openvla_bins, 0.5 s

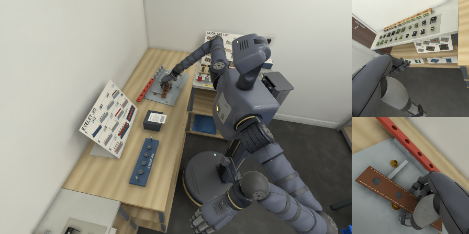R -81 -242 1476, -2 65 76, -99 -12 8, 31, tips 15 15 124, 15 79 125, 6 44 74, -10 40 66, -22 39 59. L 109 334 605, -2 65 76, 91 -31 29, 96, tips 15 12 123, 21 -106 124, 4 -106 125, -13 -107 122, -28 -104 102. Base. Camera 990, 2 -65 -76

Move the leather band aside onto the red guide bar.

128 128 128 128 128 128 57 128 132 128 128 123 128 128 128 128 128 128 128 128 128 128 128 128 128 128 128 128 255 128 128 128 128 128 128 128 128 128 128 128 128 128 128 128 128 128 128
